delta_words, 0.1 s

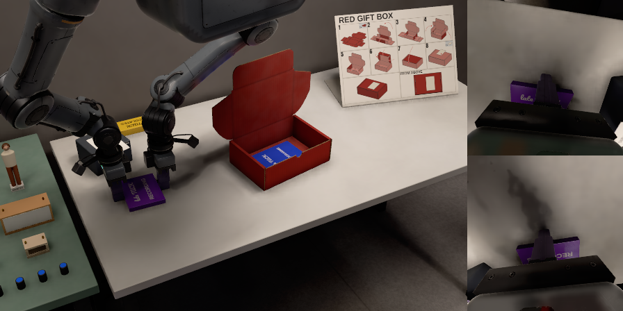R -204 1032 1286, -2 100 -1, 39 0 -92, 0. L -323 1031 1238, 3 100 1, -39 0 92, 0. Base. Camera 1045, -1 59 81, 100 1 0

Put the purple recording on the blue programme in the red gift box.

R left 5 up 23 near 2 tipleft 1 L right 5 up 22 away 3 tipright 1 B500500500
